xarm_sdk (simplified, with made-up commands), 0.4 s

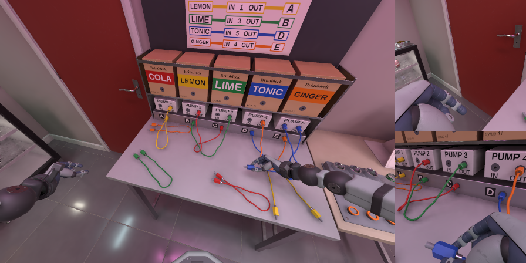R 474 -248 85, 1 76 -65, 99 -9 -9, 6, tips 14 25 104, 13 51 105, 6 37 53, -8 36 47. L 401 412 190, 53 -37 -77, -58 -82 0, 16, tips 13 -19 105, 13 -60 105, 6 -36 62, -8 -34 56. Base. Head 0 45. Camera 134 0 648, 71 0 -71, 0 -100 0
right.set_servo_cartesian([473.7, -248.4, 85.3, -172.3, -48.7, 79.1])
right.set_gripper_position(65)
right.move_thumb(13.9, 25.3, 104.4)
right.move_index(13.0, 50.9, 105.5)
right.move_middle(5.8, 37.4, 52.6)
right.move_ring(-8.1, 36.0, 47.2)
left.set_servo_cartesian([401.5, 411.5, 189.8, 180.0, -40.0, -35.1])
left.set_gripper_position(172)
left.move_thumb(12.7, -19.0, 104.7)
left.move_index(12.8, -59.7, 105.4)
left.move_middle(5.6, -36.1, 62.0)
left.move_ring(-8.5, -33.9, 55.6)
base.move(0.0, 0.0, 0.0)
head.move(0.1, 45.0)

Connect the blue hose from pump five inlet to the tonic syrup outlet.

right.set_servo_cartesian([474.4, -246.4, 126.3, -152.3, -46.5, 50.0])
right.set_gripper_position(0)
right.move_thumb(14.8, 39.1, 100.4)
right.move_index(15.0, 37.1, 100.5)
right.move_middle(5.7, 37.4, 52.5)
right.move_ring(-8.1, 35.2, 47.9)
left.set_servo_cartesian([401.8, 411.6, 189.7, 179.9, -40.1, -35.1])
left.move_thumb(12.5, -19.2, 104.7)
left.move_index(13.3, -59.5, 105.3)
left.move_middle(5.6, -36.2, 62.2)
left.move_ring(-8.5, -34.0, 55.5)
